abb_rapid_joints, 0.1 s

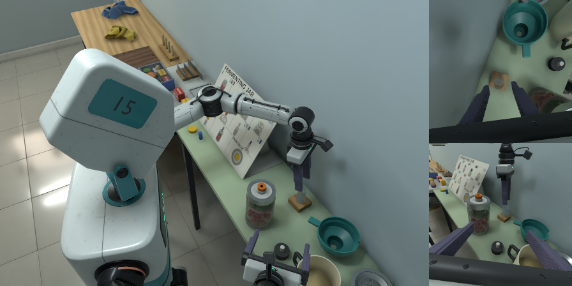R joints 119 70 -127 131 -77 14 -13, 450 -92 189, 45 78 -44, 87 -50 0, 128. L joints 99 24 -93 64 98 -85 -4, 608 141 134, 11 -12 -99, -69 -72 1, 54. Torso joints 358. Base. Camera 224 -529 1035, 9 71 -70, 98 -17 -4
T_ROB_R: MoveAbsJ [119.2,70.5,-126.5,130.8,-76.8,14.0,-12.5], vmax, fine, tool0;
T_ROB_R: g_MoveTo 127.6;
T_ROB_L: MoveAbsJ [98.7,24.2,-92.9,64.5,97.9,-84.7,-3.6], vmax, fine, tool0;
T_ROB_L: g_MoveTo 53.8;
Set_torso [357.8];
Set_base [0.0,0.0,0.0];

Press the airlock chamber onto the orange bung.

T_ROB_R: MoveAbsJ [119.1,70.6,-126.5,130.8,-76.7,14.0,-12.8], vmax, fine, tool0;
T_ROB_L: MoveAbsJ [96.7,24.4,-93.1,64.3,96.4,-82.5,-3.9], vmax, fine, tool0;
